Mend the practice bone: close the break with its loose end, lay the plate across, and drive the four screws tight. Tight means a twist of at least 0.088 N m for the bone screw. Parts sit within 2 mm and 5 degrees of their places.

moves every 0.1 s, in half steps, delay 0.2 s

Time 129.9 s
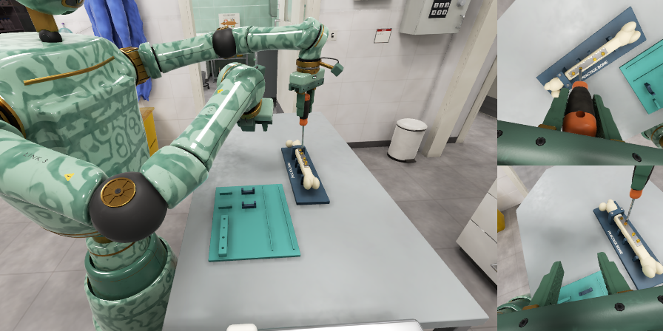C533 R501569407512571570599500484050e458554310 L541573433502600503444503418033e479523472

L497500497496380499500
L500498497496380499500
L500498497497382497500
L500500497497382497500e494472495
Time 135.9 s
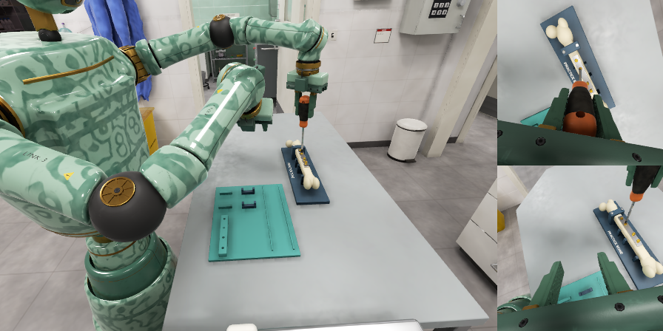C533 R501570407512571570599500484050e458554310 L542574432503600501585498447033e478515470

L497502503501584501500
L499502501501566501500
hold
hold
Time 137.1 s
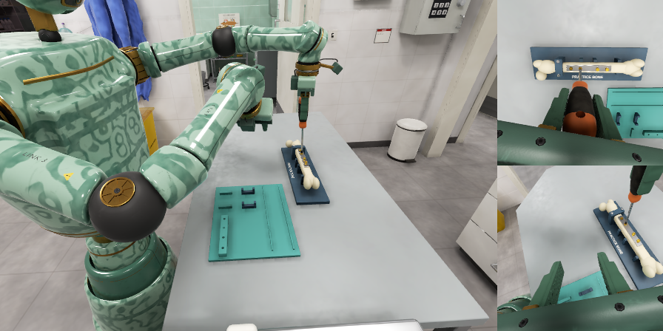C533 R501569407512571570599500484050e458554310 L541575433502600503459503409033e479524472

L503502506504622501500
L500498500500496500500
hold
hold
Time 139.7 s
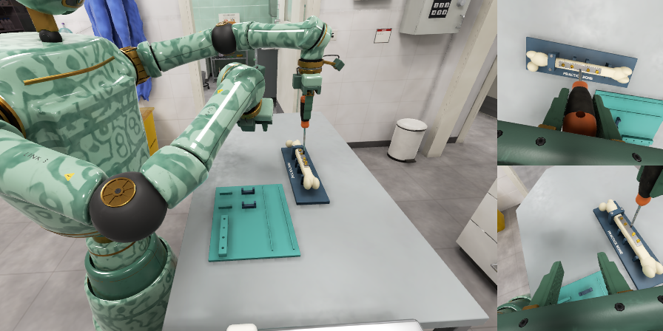C533 R501570407512571570599500484050e458554310 L541572425502600502520502402033e480518464

Re500502500 L501500493496392499500e500492494
L500498497496434499500
L499504501499486499500
L497508503503546500500
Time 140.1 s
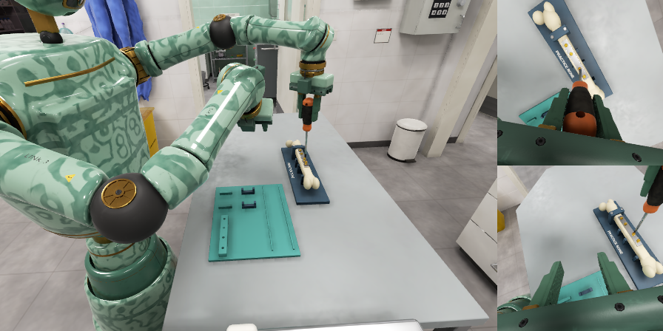C533 R501569407512571570599500484050e458554310 L542572421503600500584498445033e480516462

L496508502504584501500
L499506501503566500500
hold
hold
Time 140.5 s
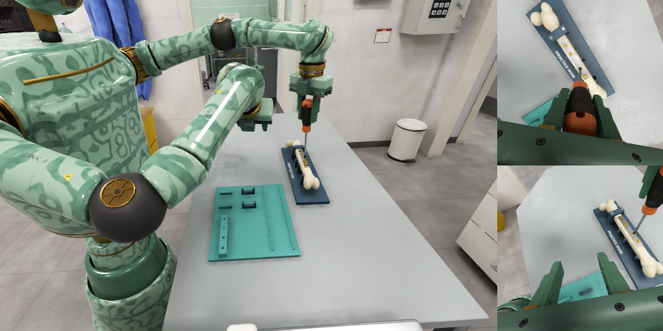C533 R501570407512570570599500484050e458554310 L541573421503600501560499420033e480518463

hold
L500502503501550501500
L500502503504600501500
L500502506504620501500
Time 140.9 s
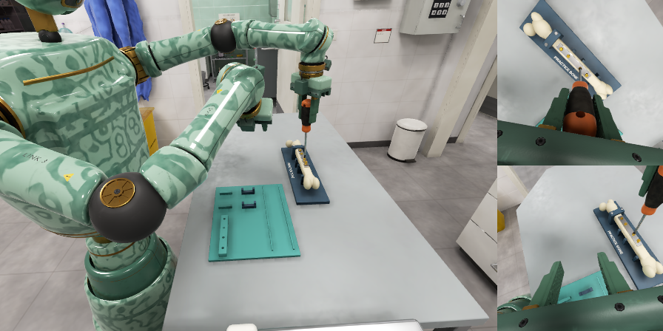C533 R501569407512570570599500484050e458554310 L541573421503600501553500415033e480519463

L500502506504620501500
L500502506504620501500
L503502506504622501500
L503502506504622501500
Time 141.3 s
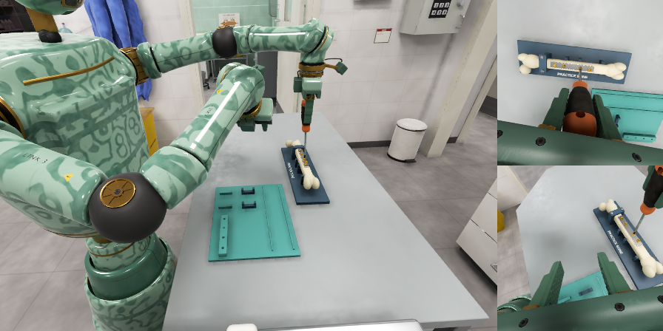C533 R501569407512570570599500484050e458554310 L541573422502600502469503405033e481524464

L504502504504622501500e501518501
L504502504506622500500
L506500503506622500500
L506500503506622500500
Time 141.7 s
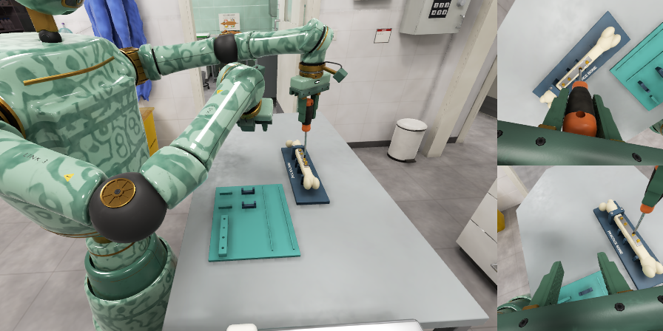C533 R501570407512571570599500484050e458554310 L542573423502600503406503465033e482529464

L507500501506622500500
L506500500506620500500
L506500500506620500500
L504500498504622498500
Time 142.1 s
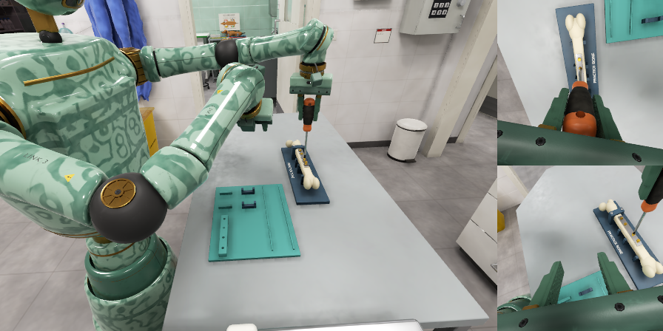C533 R501569407512571570599500484050e458554310 L542574423503600503414501551033e482533463

L503500500504622498500
L503500500506620500500
L503500497506620500500e500512494
L501500499506622500500
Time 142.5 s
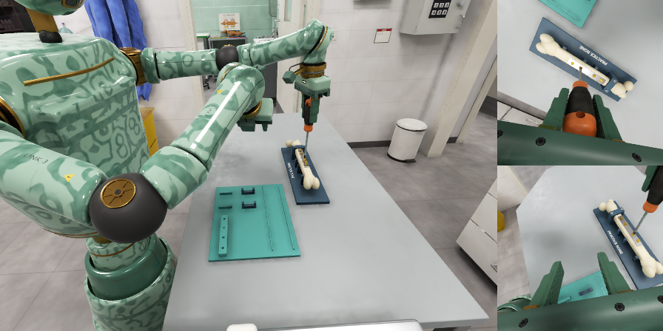C533 R501569407512570570599500484050e458554310 L543574422505600502486499599033e483538462

L500498500507612498500
L501492501504566498500
L503484503503508497500
L502484504501446496500
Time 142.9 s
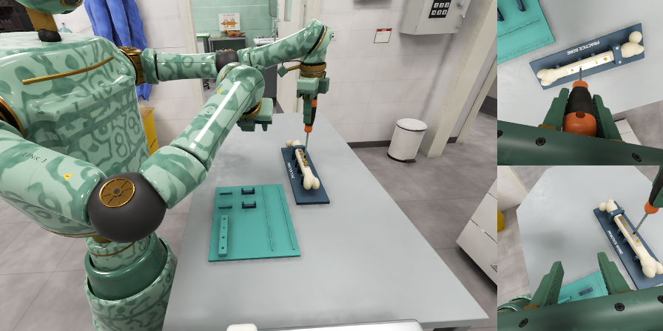C533 R501570407512570570599500484050e458554310 L543574421504600500563497577033e482540460

L499494501498404496500
L499498504496384496500
L499498504494380497500
L497498503494380497500
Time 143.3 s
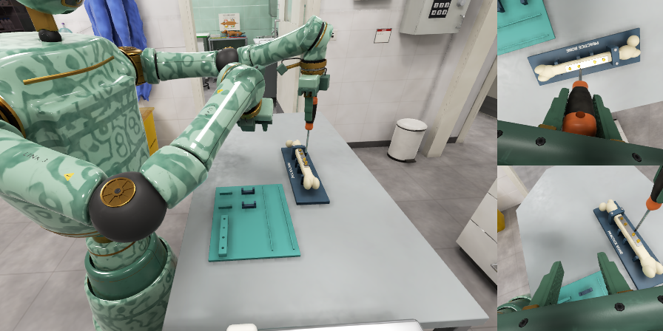C533 R501569407512570570599500484050e458554310 L543572422506600502522496597033e482536462

L496498502494380497500
L494498503494382497500
L494498503496382499500
L494498500496382499500
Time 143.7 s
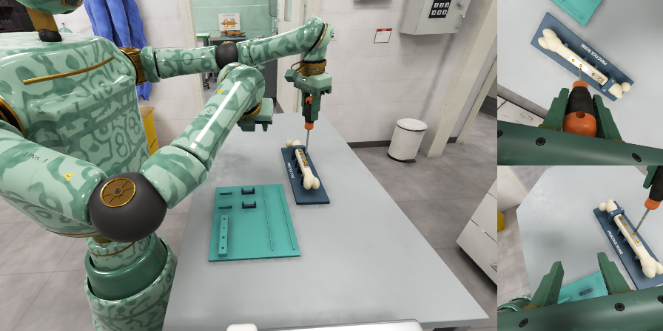C533 R501570407512570570599500484050e458554310 L543572423505600503438501579033e482532463

L493498499496382496500
L493498499496380496500
L494498500494380497500
L496498499496380499500
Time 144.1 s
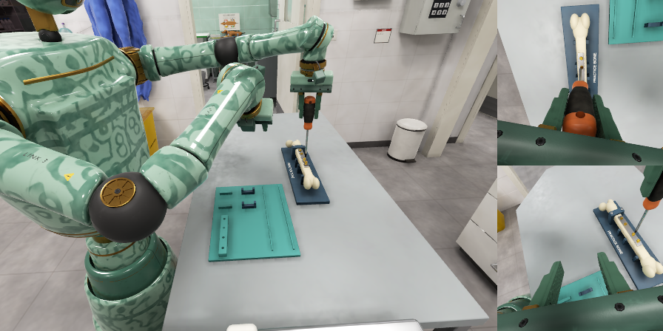C533 R501570407512570570599500484050e458554310 L542572423504600504400504503033e482528464

L496498496496382499500
L496500496494382497500
L496498496494380497500
L497498497496382499500
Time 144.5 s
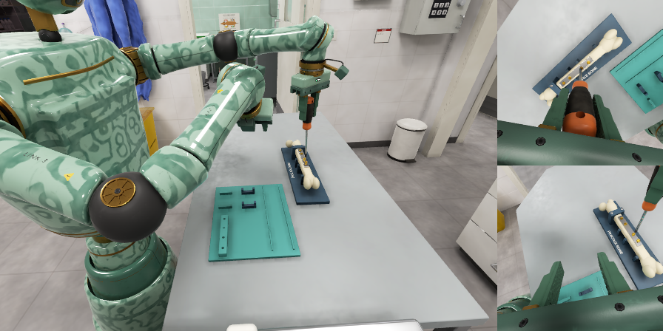C533 R501570407512570570599500484050e458554310 L542572423502600503435504424033e481524464

L498498496497380497500e496474496
L500498494497380497500
L500498497494382497500
L501498499494380497500
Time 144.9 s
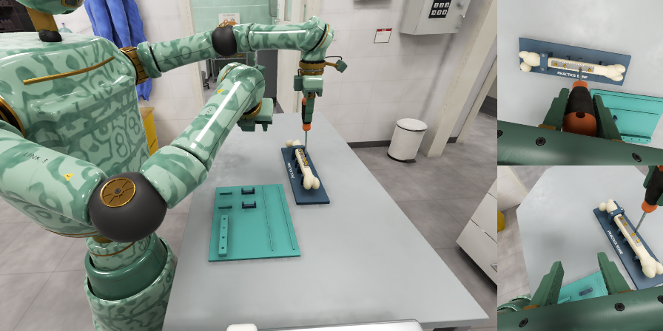C533 R501570407512571570599500484050e458555310 L541572422502600502517502402033e480519463

L501502499497388497500
L500508497499432499500
L499510499500486500500
L496508502501546501500
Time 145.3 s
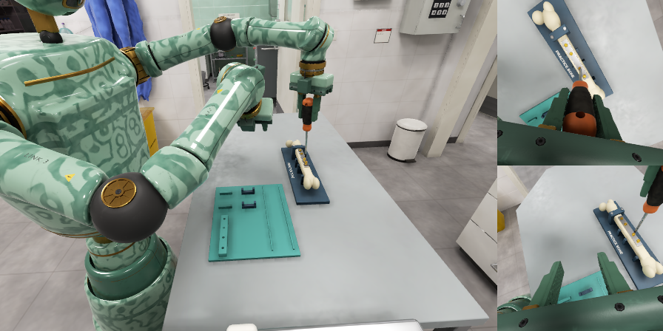C533 R501569407512571570599500484050e458554310 L542573421503600501584498445033e480516462

L497508503501584501500e502512507
L499508501500566503500
L499508501501528501500
hold
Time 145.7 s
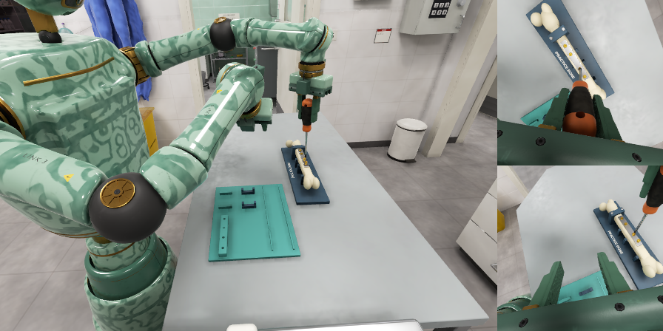C533 R501569407512570570599500484050e458554310 L542573422503600501561499421033e480518463

L500508500
L500506500499500501500
L500498500499496501500
L500488500497484500500
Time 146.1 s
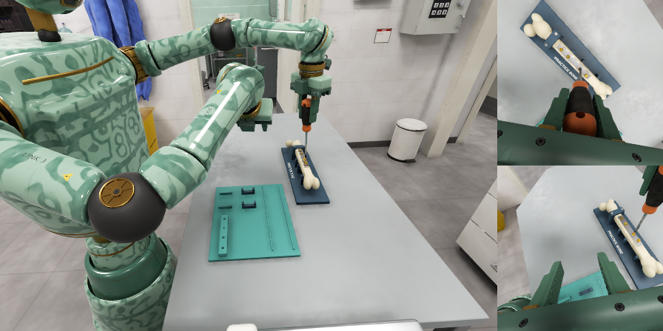C533 R501570407512570570599500484050e458554310 L542573421503600502556500417033e480518463

L500478500499450499500
L499474499499422499500
L500482497499442499500
L500494497499478499500
